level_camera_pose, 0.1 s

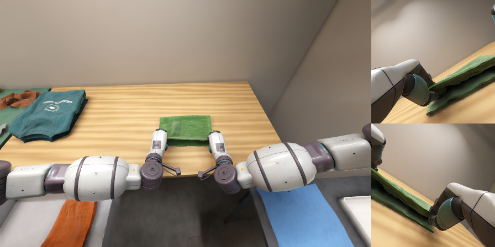R 130 641 450, -1 75 66, -1 -66 75, 0, tips 21 46 154, 31 64 155, 7 60 153. L -110 638 460, -1 75 66, 2 66 -75, 0, tips 22 -49 153, 31 -64 155, 11 -63 156. Base. Head 0 49. Camera 1498, 0 75 66, 100 0 0
R533660362499575566499434575000t500500500i500500500m500500500 L472659365499575566502566425000t500500500i500500500m500500500 B500500500 E500500

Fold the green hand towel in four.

Rt501502497i499506499m499512500 Lt500501498i499493499m496492498
